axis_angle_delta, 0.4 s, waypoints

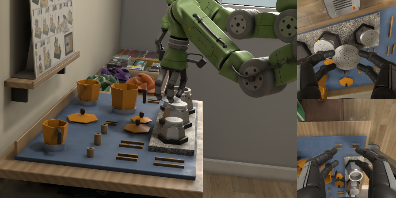R 418 -429 1022, 0 0 -100, -100 -1 0, 45, tips 19 -30 147, 18 31 146, -18 30 147, -18 -30 146. L 395 -44 961, 8 0 -100, 26 96 2, 53, tips 19 35 137, 18 -34 135, -18 -33 134, -18 35 136. Base. Camera 334 1332 1329, 8 -96 -26, -99 -11 8

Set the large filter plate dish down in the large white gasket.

right position: 0.0 -0.2 -0.1; rotation: 0.98 -0.18 0.00 0.1; index: 0.0 0.0 0.0; middle: 0.0 0.0 0.0; ring: 0.0 0.0 0.0
left position: 0.0 -0.2 0.0; rotation: 0.99 -0.11 -0.01 0.1; gripper: 3.9; thumb: 0.0 -0.2 -0.1; index: 0.0 0.4 -0.1; middle: 0.0 0.3 -0.1; ring: 0.0 -0.5 -0.2
base: -0.2 -6.6 0.1
